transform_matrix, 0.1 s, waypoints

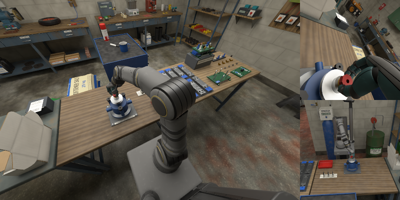R 493 136 185, -1 -2 -100, 81 59 -2, 22, tips 15 20 104, 20 54 105, 5 56 105. Base. Camera 7 126 659, 56 -28 -78, -45 -89 0
matrix: -0.593 0.805 -0.011 0.493 0.805 0.593 -0.019 0.136 -0.009 -0.020 -1.000 0.185; gripper: 0.022; thumb: 0.015 0.020 0.104; index: 0.020 0.054 0.105; middle: 0.005 0.056 0.105
base: 0.000 0.000 0.000

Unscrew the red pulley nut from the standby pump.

matrix: -0.958 0.287 -0.003 0.495 0.287 0.958 -0.005 0.135 0.002 -0.005 -1.000 0.185; gripper: 0.008; thumb: 0.013 0.035 0.101; index: 0.019 0.048 0.103; middle: 0.005 0.047 0.102
base: 0.000 -0.001 0.000
